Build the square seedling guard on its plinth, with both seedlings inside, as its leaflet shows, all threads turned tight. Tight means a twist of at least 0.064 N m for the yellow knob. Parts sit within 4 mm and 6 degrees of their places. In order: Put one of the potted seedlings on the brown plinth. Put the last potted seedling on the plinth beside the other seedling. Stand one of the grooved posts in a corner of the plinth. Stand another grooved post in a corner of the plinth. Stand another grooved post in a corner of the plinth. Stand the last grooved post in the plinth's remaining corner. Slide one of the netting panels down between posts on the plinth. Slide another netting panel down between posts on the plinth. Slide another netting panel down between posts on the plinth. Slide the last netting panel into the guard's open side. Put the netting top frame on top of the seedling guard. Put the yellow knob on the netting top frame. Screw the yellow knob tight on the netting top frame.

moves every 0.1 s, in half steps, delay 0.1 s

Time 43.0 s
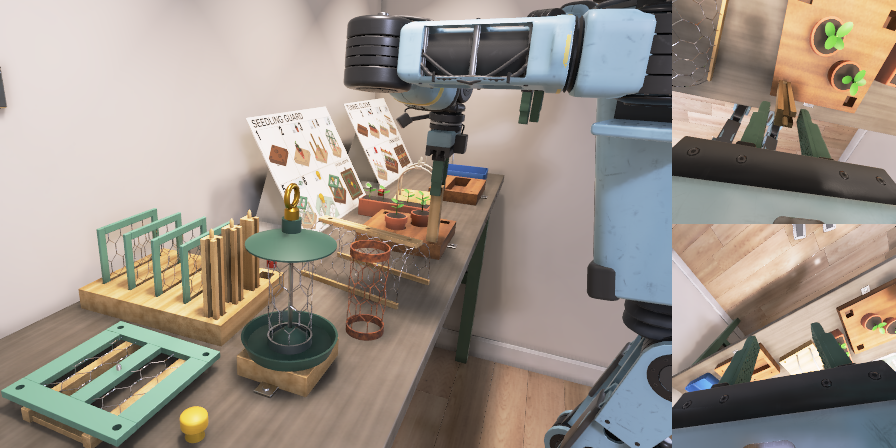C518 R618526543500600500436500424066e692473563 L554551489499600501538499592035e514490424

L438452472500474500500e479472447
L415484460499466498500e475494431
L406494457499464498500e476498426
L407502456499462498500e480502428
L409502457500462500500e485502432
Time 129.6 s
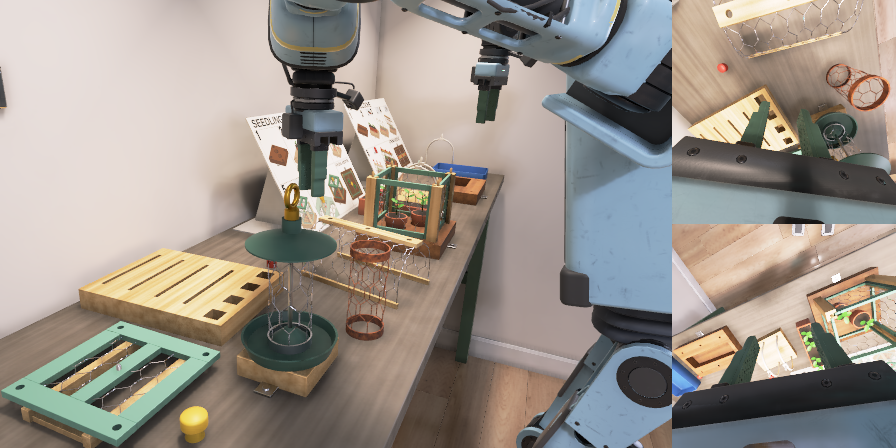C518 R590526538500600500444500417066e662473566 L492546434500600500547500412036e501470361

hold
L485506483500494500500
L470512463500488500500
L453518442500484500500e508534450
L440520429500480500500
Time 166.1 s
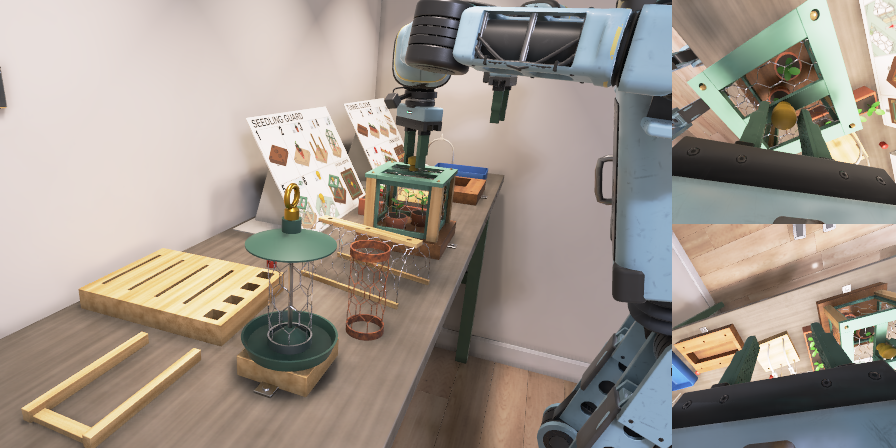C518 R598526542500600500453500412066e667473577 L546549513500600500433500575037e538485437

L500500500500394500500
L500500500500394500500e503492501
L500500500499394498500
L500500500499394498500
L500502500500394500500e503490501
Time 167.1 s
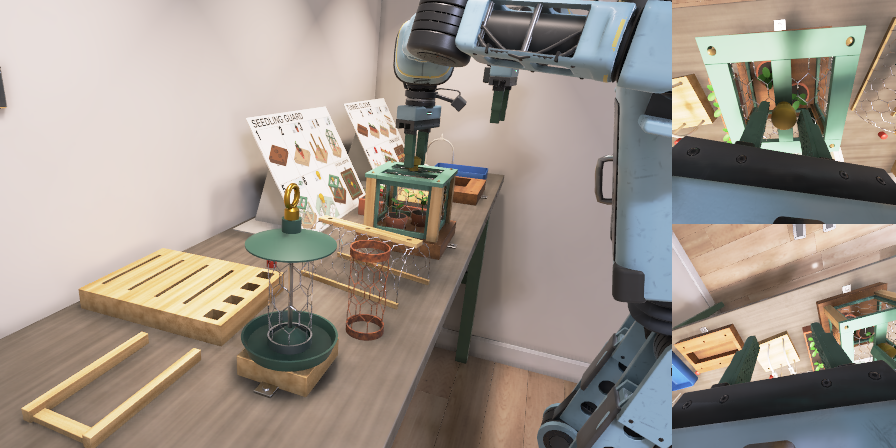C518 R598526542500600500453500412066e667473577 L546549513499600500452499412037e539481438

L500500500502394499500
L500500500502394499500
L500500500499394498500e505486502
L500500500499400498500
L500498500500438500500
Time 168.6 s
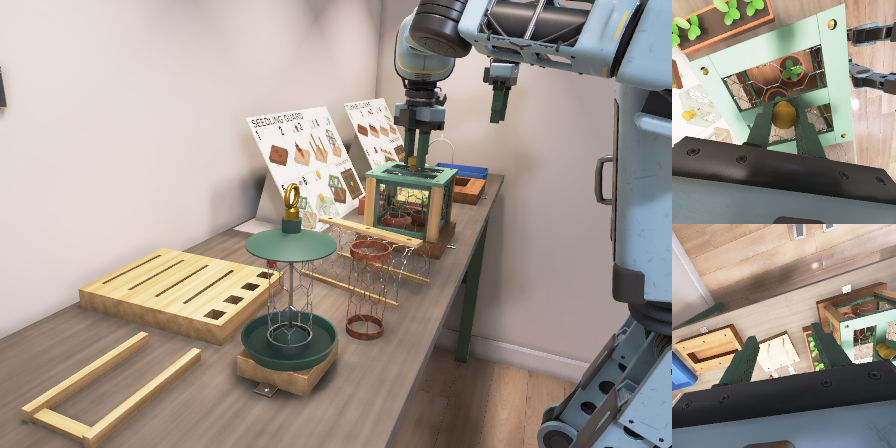C518 R598526542500600500453500412066e667473577 L546549513500600500543500410028e539480438

L500500500500606500500
L500500500500606500500
L500502500500606500500e497508499
L500500500500606500500
L500500500500606500500
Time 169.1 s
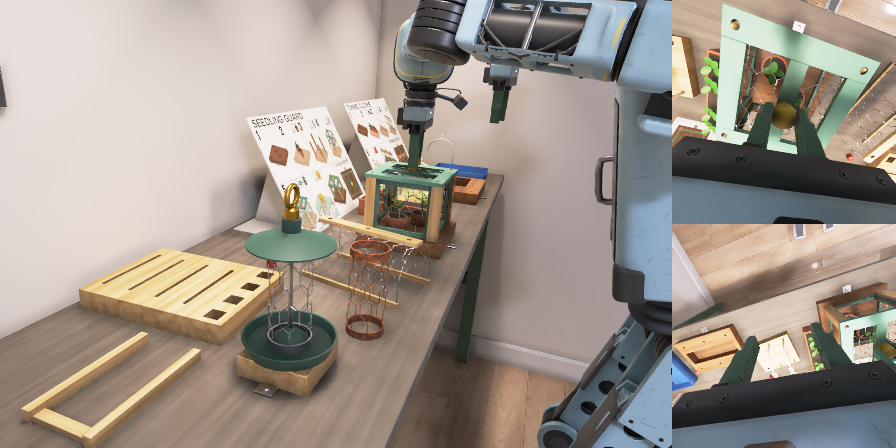C518 R598526542500600500453500412066e667473577 L546549513500600500447500415028e539482438

L500500500500606500500e499506498
L500500500501606502500
L500500500501606502500
L499502498500606500500e498508501
L500500500500606500500
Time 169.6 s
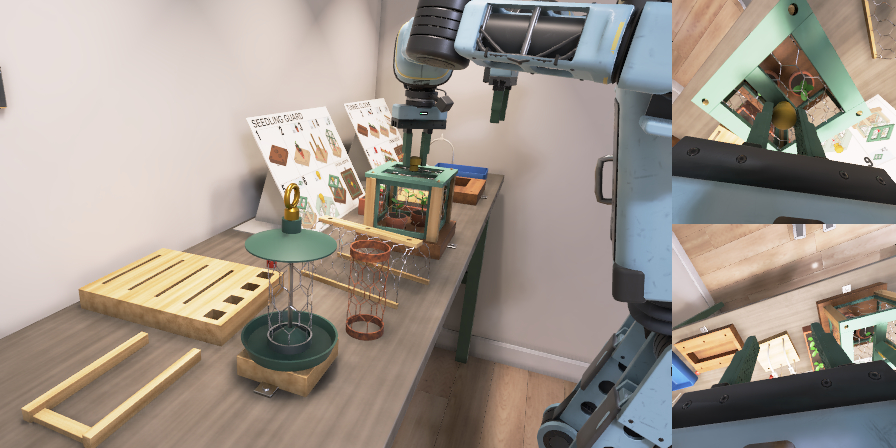C518 R598526542500600500453500412066e667473577 L546549513500600500400500499028e538484437

L500500500500606500500
L500500500500606500500e501504502
L500500500501606502500
L500500500501606502500
L500502500500606500500e498504501
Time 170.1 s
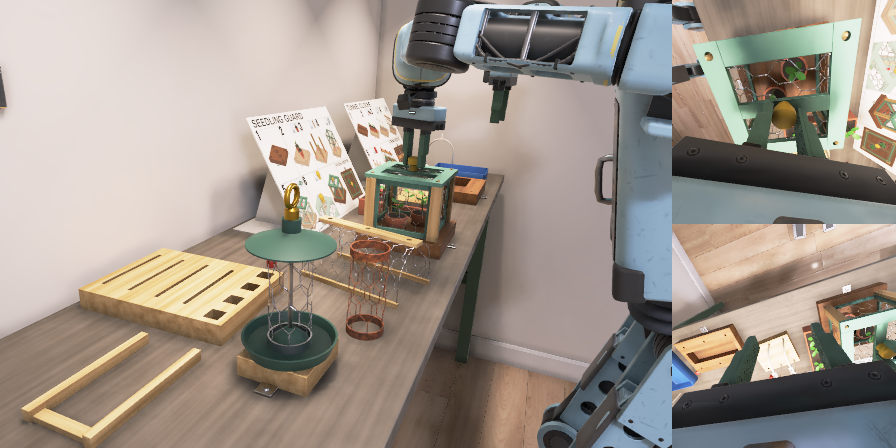C518 R598526542500600500453500412066e667473577 L546549513500600500445500584028e538486437

L500502500500606500500
L500500500501606502500
L500500500501606502500
L500502500500606500500e502502499
L500502500500606500500
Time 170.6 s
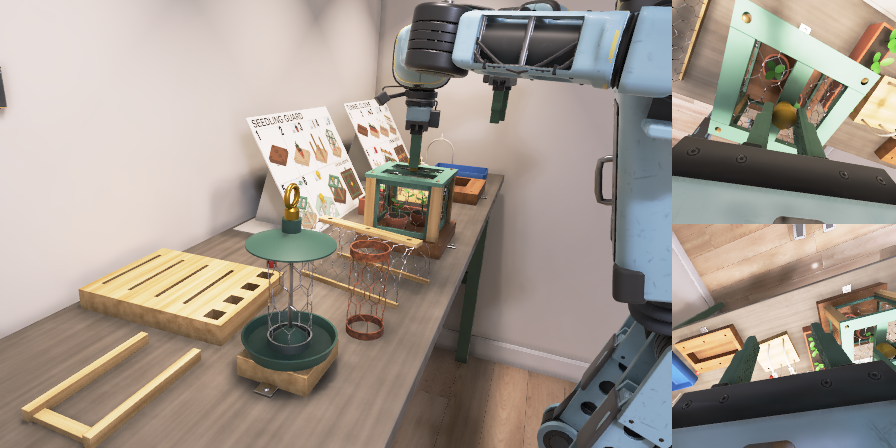C518 R598526542500600500453500412066e667473577 L546549513500600500541500591028e538488437

L500502500500606500500
L500502500500606500500e498502501
L500502500500598500500
L500500500500562500500
hold
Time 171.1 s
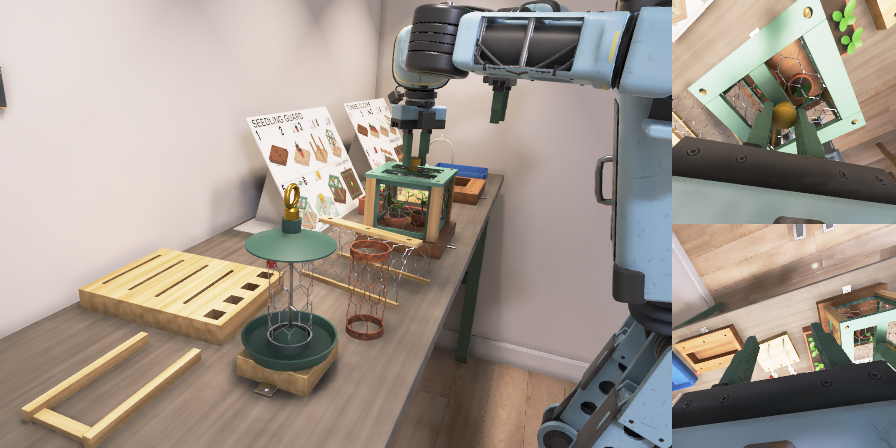C518 R598526542500600500453500412066e667473577 L546549513500600500598500521028e538488437

hold
hold
L500500500500500500509
hold
hold
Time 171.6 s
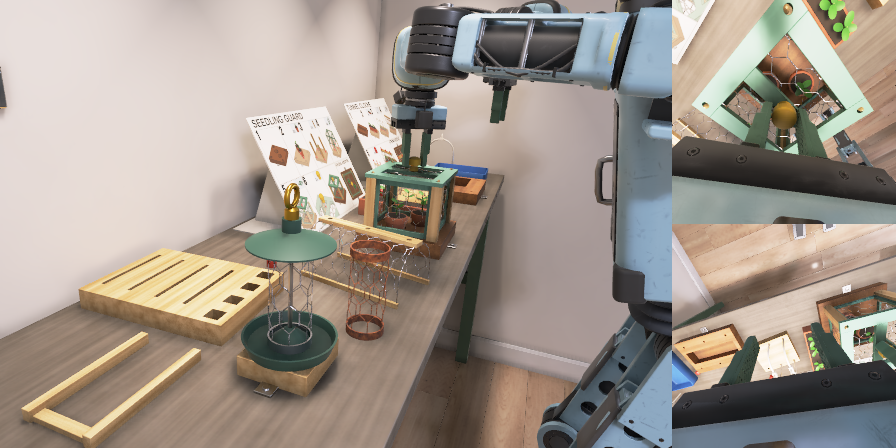C518 R598526542500600500453500412066e667473577 L546549513500600500599500517037e538489437

hold
L500500500500476500500
L500500500500434500500
L500500500500404500500e502494499
L500500500500396500500
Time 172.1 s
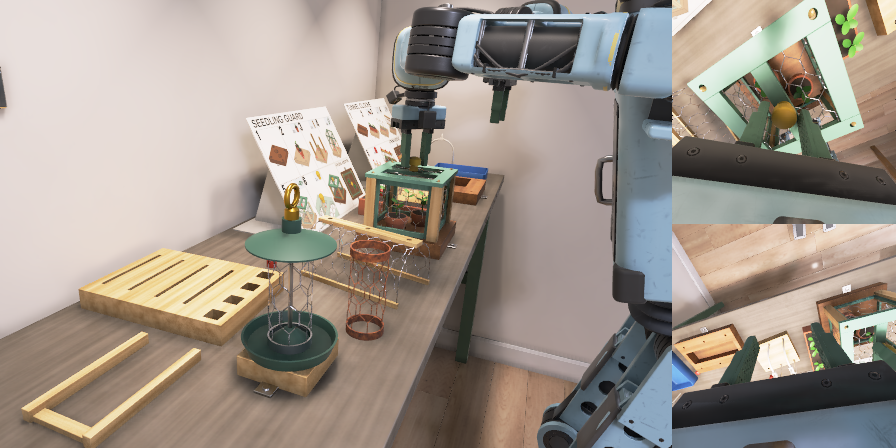C518 R598526542500600500453500412066e667473577 L546549513500600500583500556037e538488437

L500500500500394500500
L502504499500394500500e500494500
L500500500500394500500
L500498500500394500500
L500500500500394500500e501494502
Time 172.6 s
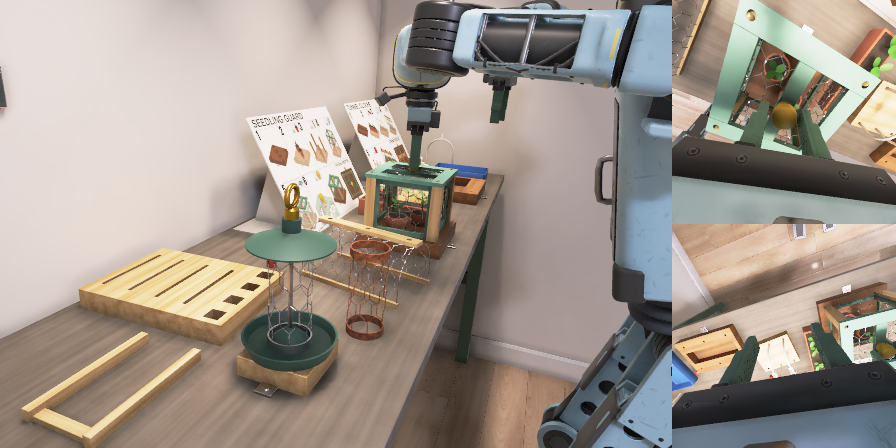C518 R598526542500600500453500412066e667473577 L546549513499600500497500600037e538487437

L500500500499394498500
L500500500499394498500
L500500500500394500500e503492501
L500500500500394500500
L500498500500396500500
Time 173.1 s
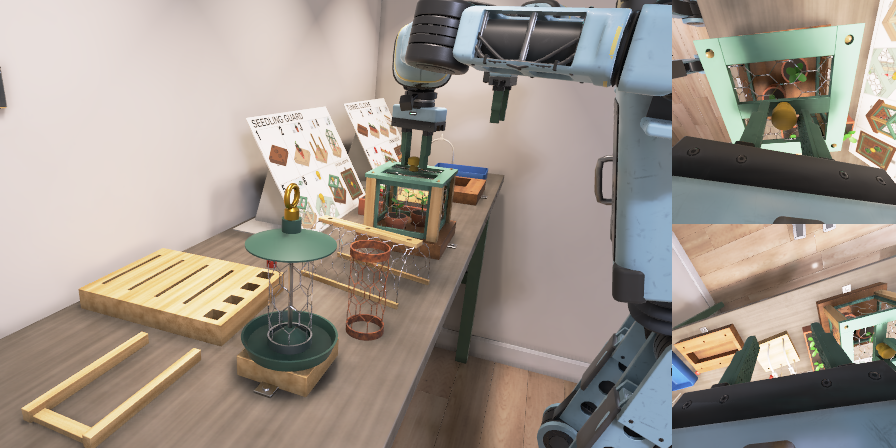C518 R598526542500600500453500412066e667473577 L546549513500600500414499551037e538485437

L500502500499396498500e501492502
L500500500500394500500
L500500500500394500500
L500498500500394500500e503490501
L500500500500394500500
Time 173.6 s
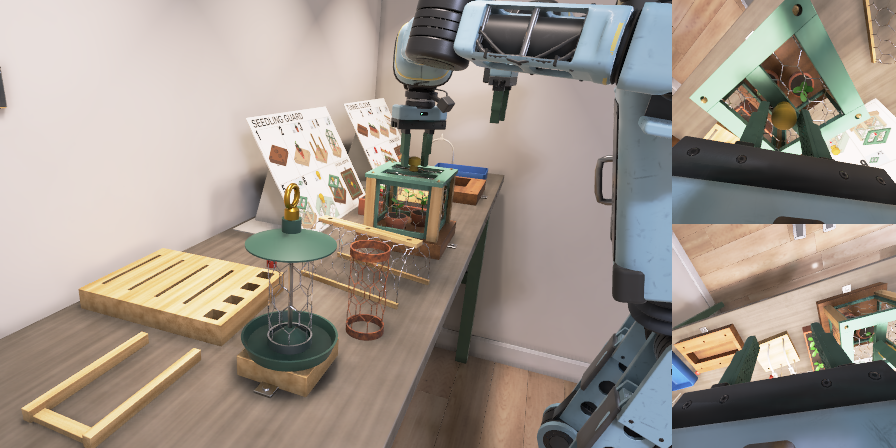C518 R598526542500600500453500412066e667473577 L546549513500600500410500456037e539483437

L500500500500394500500
L500502500499394498500e502490499
L500500500499394498500
L500498500500394500500
L500500500500394500500e502488499
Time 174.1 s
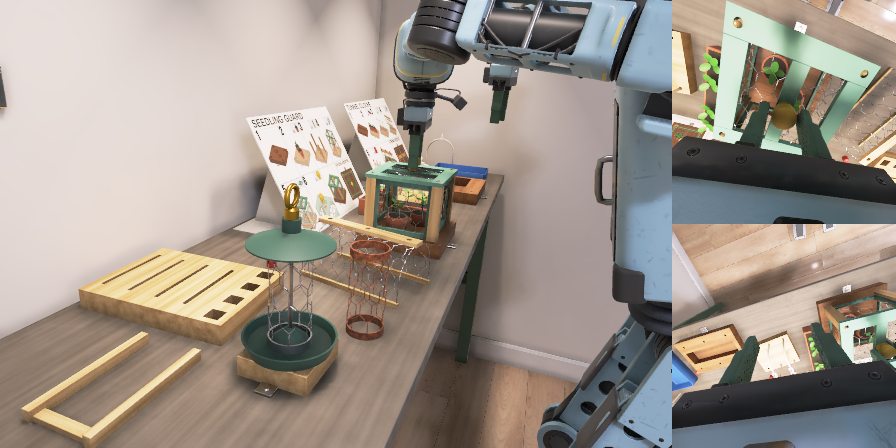C518 R598526542500600500453500412066e667473577 L546549513500600500489500401037e539481438

L500500500500394500500
L500500500500394500500
L500500500500418500500
L500500500500462500500
hold
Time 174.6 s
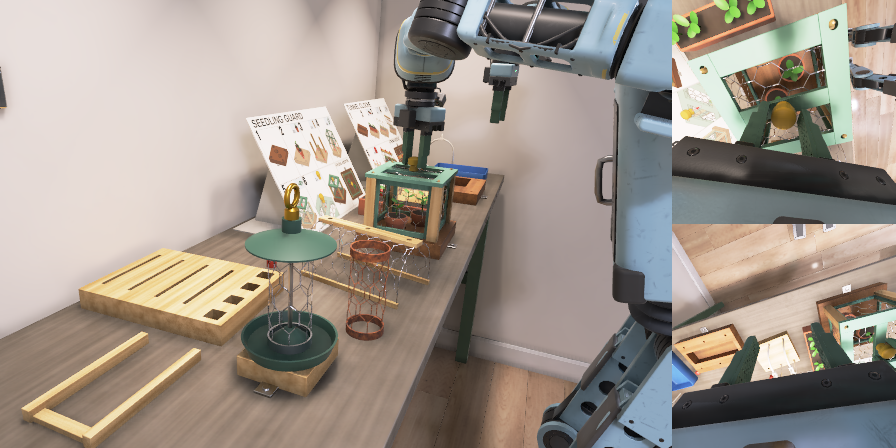C518 R598526542500600500453500412066e667473577 L546549513500600500562500421037e540479438

hold
L500500500500500500489
hold
hold
hold
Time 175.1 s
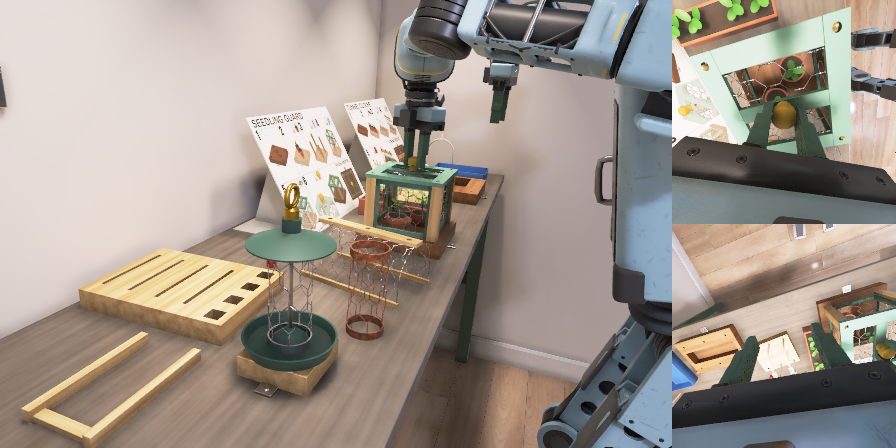C518 R598526542500600500453500412066e667473577 L546549513500600500562500421028e540479438

L500500500500524500500e502496499
L500500500500566500497
L500500500500596500500
L500500500500604500500e497508497
L500500500500606500500
